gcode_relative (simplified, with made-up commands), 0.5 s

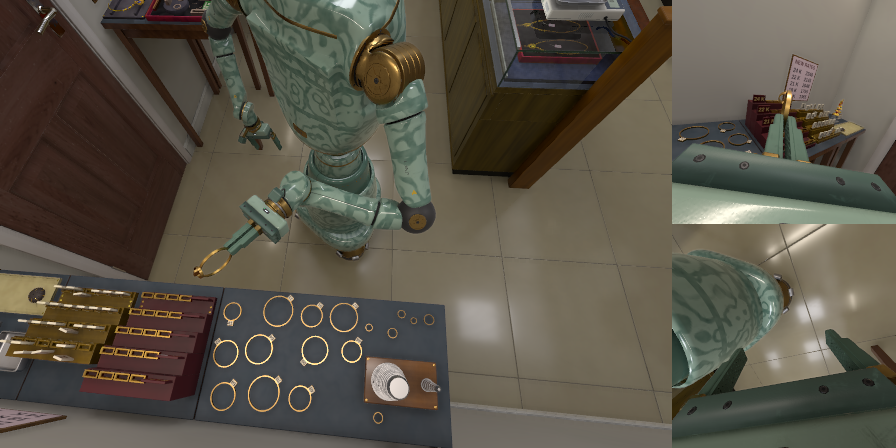R 127 -320 546, -10 23 -97, 48 -84 -25, 110. L 524 199 1024, 100 4 8, 4 -100 0, 5. Base. Camera 506 534 1650, -26 -30 -92, -70 72 -4

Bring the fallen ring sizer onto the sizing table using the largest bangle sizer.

T2 G91 G1 X0.0 Y0.0 Z0.0 A0.0 B0.0 C0.0 S2.1
M100 (base) 83.7 -44.2 11.6
